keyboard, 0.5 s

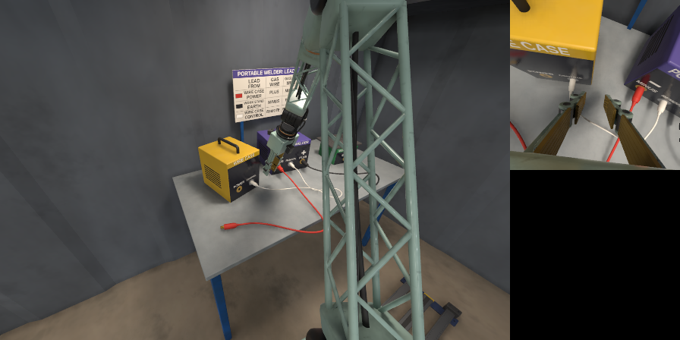R 83 535 851, -23 94 26, 72 -2 70, 48. Base. Camera 678, 0 54 84, 100 0 0

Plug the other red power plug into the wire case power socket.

> a66 r1 s99 q20 x1
